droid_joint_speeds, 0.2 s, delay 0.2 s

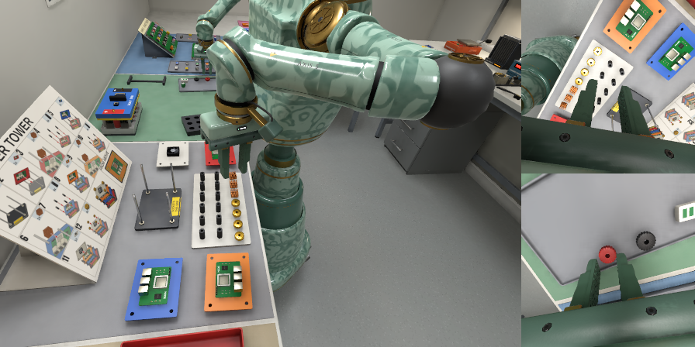R joints 75 106 -118 99 -106 52 -96, 171 -601 913, 0 0 -100, 97 -26 0, 22. L joints 40 95 -37 133 127 -106 -6, 292 391 1125, 0 -1 -100, 98 19 0, 28. Torso joints 442. Base. Camera 407 806 1488, -29 -70 -65, -95 31 9

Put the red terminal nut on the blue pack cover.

[0.00, 0.00, 0.00, 0.00, 0.00, 0.00, 0.00, 0.66, 0.00, 0.00, 0.00, 0.00, 0.00, 0.00, 0.00, 0.75, 0.000, 0.000, 0.000, 0.00]
